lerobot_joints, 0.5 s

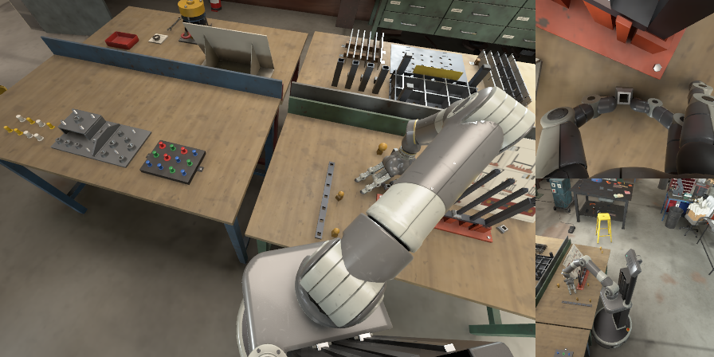R joints 59 63 16 83 -41 56 -129, 429 -440 5, -16 8 -98, 12 99 6, 20, tips 0 -25 157, 30 110 169, 0 18 159, -30 116 164. Torso joints 795. Base. Head -10 58. Camera 7 145 890, 52 -9 -85, -17 -98 0
{"j1.pos": 59.2, "j2.pos": 62.6, "j3.pos": 16.3, "j4.pos": 83.1, "j5.pos": -40.7, "j6.pos": 56.1, "j7.pos": -129.2, "grip.pos": 13, "thumb_x.pos": 0.0, "thumb_y.pos": -24.6, "thumb_z.pos": 157.1, "index_x.pos": 30.3, "index_y.pos": 109.8, "index_z.pos": 169.0, "middle_x.pos": 0.0, "middle_y.pos": 18.4, "middle_z.pos": 159.3, "ring_x.pos": -30.3, "ring_y.pos": 116.1, "ring_z.pos": 164.2, "t1.pos": 795.4, "forward.pos": 0.0, "left.pos": 0.0, "turn_left.pos": 0.0, "pan.pos": -10.1, "tilt.pos": 58.1}

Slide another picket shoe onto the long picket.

{"j1.pos": 59.3, "j2.pos": 60.4, "j3.pos": 16.5, "j4.pos": 84.2, "j5.pos": -40.6, "j6.pos": 57.5, "j7.pos": -129.8, "grip.pos": 3, "thumb_x.pos": 0.0, "thumb_y.pos": -11.6, "thumb_z.pos": 150.6, "index_x.pos": 30.3, "index_y.pos": 98.5, "index_z.pos": 175.2, "middle_x.pos": 0.0, "middle_y.pos": -0.9, "middle_z.pos": 149.4, "ring_x.pos": -30.3, "ring_y.pos": 104.5, "ring_z.pos": 171.8, "t1.pos": 795.4, "forward.pos": 0.0, "left.pos": 0.0, "turn_left.pos": 0.0, "pan.pos": -10.1, "tilt.pos": 58.1}
